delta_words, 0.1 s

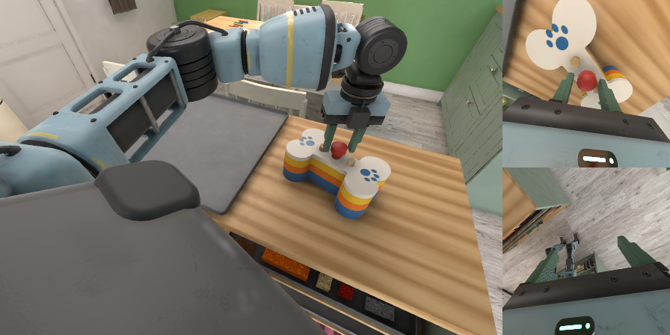R 454 233 -140, 0 100 1, 70 0 -72, 110. L 198 337 395, 0 100 0, 100 0 -5, 45. Base. Head 46 46. Camera 464, 0 72 70, 100 0 0

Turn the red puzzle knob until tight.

R right 0 L right 0 ccw 28
